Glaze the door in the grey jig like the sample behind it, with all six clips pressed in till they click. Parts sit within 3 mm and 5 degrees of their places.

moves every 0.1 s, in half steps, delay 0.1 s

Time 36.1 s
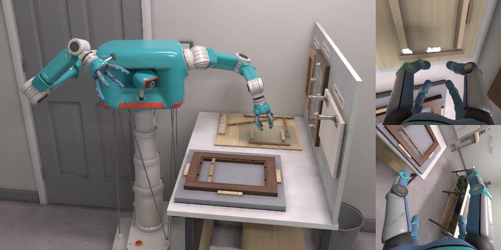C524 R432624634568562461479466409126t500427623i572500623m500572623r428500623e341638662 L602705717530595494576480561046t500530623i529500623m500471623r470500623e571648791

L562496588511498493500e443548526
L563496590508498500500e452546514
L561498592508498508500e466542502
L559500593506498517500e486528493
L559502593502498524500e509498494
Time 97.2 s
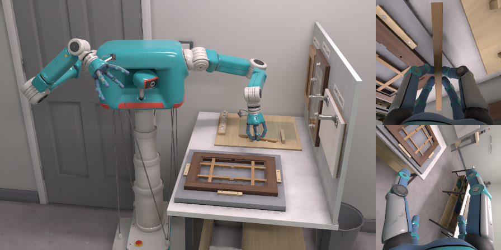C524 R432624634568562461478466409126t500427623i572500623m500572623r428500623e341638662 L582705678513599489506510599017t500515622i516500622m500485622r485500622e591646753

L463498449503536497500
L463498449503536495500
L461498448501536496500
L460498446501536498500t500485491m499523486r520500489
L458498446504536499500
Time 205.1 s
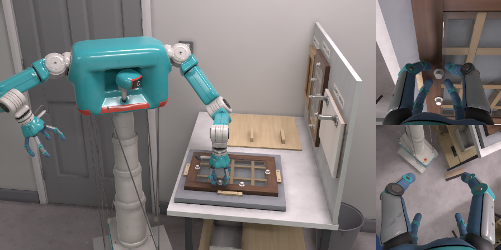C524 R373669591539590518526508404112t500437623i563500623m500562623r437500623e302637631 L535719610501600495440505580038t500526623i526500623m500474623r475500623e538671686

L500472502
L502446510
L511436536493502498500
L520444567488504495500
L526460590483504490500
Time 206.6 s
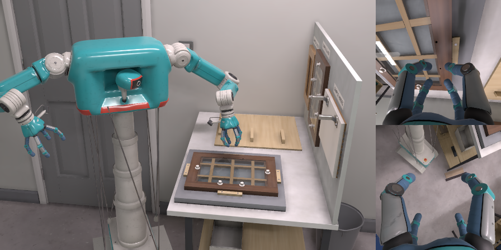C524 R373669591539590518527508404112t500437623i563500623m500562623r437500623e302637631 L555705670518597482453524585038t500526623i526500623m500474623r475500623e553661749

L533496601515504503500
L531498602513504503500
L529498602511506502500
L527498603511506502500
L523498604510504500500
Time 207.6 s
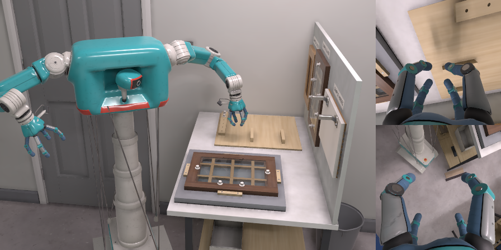C524 R373669592539590518526508404112t500437623i563500623m500562623r437500623e302637631 L567705730515599500460506592038t500526623i526500623m500474623r475500623e526640793

L488498604510504498500e391530532
L484498603508504500500e392530522
L482498603509504502500e398528512
L480496604507504504500e406528502
L480496604506506507500e416526493
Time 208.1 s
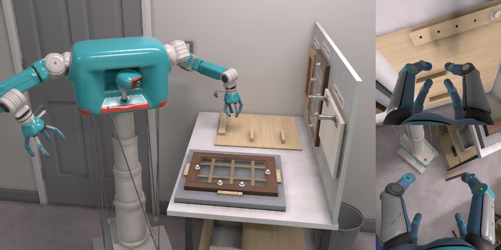C524 R373669592539590518526508404112t500437623i563500623m500562623r437500623e302638631 L563705759516599507464499593038t500526623i526500623m500474623r475500623e497647799

L482498603504506509500e429528488
L482500603501506512500e444530483
L482504605495506514500e460532481
L482510603491506514500e476532479
L484524594491504514500e492526483
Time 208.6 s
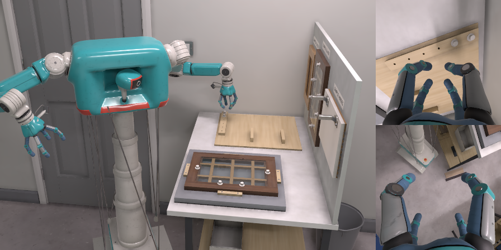C524 R373669592539590518526508404112t500437623i563500623m500562623r437500623e302637631 L559706785507600505468497595038t500526623i526500623m500474623r475500623e484653796

L487536581492504510500e501520487
L490542554495504505500e504528483
L494542528499502502500e504526483
L498530511e504514491
L500516502e503506495
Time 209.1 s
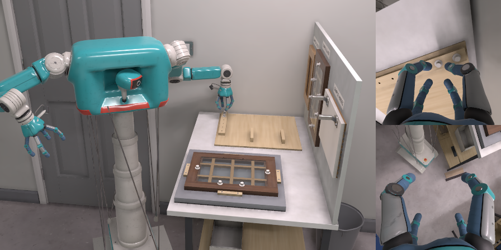C524 R373669592539590518526508404112t500437623i563500623m500562623r437500623e302637631 L556717800500600500471500596038t500526623i526500623m500474623r475500623e484661791

L502506500500500500500e501504498
hold
hold
hold
hold
L498518500500500498500t500495500i495500500m500505500r504500500
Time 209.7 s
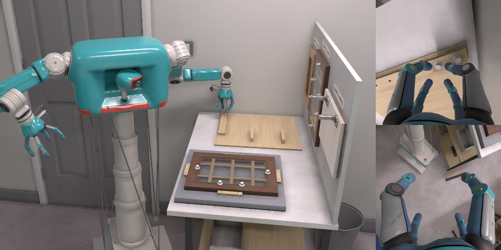C524 R373669592539590518526508404112t500437623i563500623m500562623r437500623e302637631 L556718800500600500471500596038t500526623i526500623m500474623r475500623e484661790

L498538500499500496500
L500540498497500497500t500495500i495500500m500505500r504500500
L500528498t500495500i494500500m500506500r504500500
L500514500t500495500i495500500m500506500r504500500
Lt500495500i495500500m500506500r504500500
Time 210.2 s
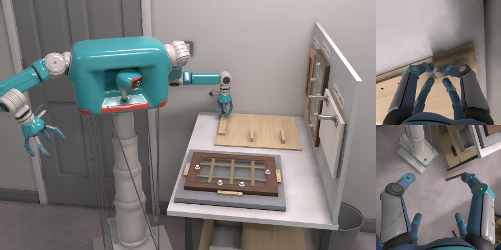C524 R373669592539590518526508404112t500437623i563500623m500562623r437500623e302637631 L556726800502600499471502596026t500519623i520500623m500480623r479500623e484664788

Lt500495500i494500500m500506500r504500500
Lt500495500i494500500m500506500r504500500
Lt500495500i494500500m500506500r505500500
Lt500495499i494500499m500506499r505500500
Lt500499499i494500499m500502499r505500500
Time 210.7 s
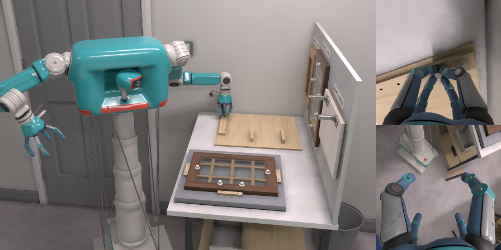C524 R373669592539590518526508404112t500437623i563500623m500562623r437500623e302637631 L556726800502600499471502596011t500512624i512500624m500487624r486500623e484664788

Lt500500499i499500499m500501499r505500500
Lt500498499i497500498m500504498r502500499
Lt500492496i490500494m500512494r508500495
Lt500487494i482500490m500518490r514500491
Lt500489494i484500491m500516491r513500492
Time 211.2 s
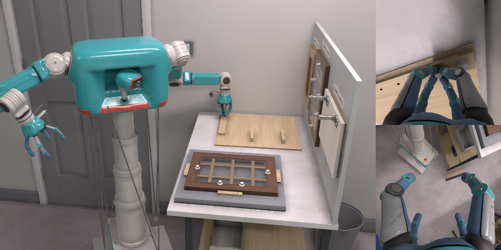C524 R373669592539590518526508404112t500437623i563500623m500562623r437500623e302637631 L556726800502600499471502596009t500511623i511500623m500489623r488500623e484664788

Lt500490495i485500492
hold
Lr512500494
L500494500
L500470500502502500500
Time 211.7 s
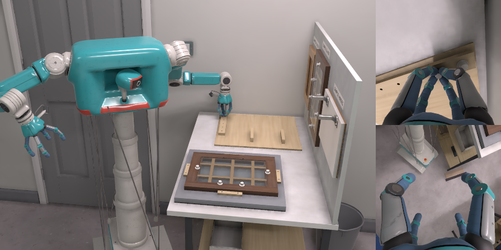C524 R373669592539590518526508404112t500437623i563500623m500562623r437500623e302637631 L556726800502600499471502596009t500511623i510500623m500489623r488500622e484664788

L501444496
L506426474507502494500e487486507
L513422450511504487500e484496502
L517436424516506482500e488508493
L521458407518506479500t500489494m500517491r514500492e496520484
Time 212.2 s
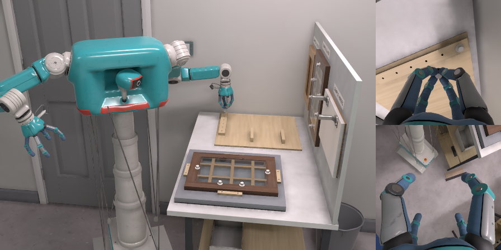C524 R373669592539590518526508404112t500437623i563500623m500562623r437500623e302637631 L558710793509599506474497596009t500511623i510500623m500489623r488500622e481661790

L525476397514506480500t500490495m500516492r513500493e509530477
L529488396508508482500e520536473
L529494396503510487500
L528496395498510492500
L528498395493510498500
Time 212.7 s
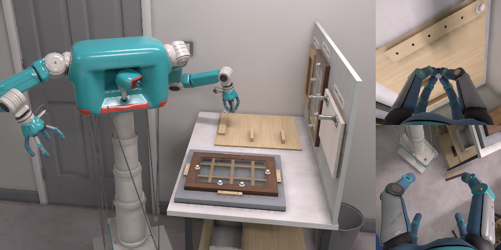C524 R373669592539590518526508404112t500437623i563500623m500562623r437500623e302637631 L566705762525596512481492598009t500511623i510500623m500489624r488500622e488671783

L529500396492510500500e561536463
L526500395490510502500e567524470
L522498394490508502500e574500490
L516498395492508500500e581482503
L508500397494510499500i485500492m501517491e577486494
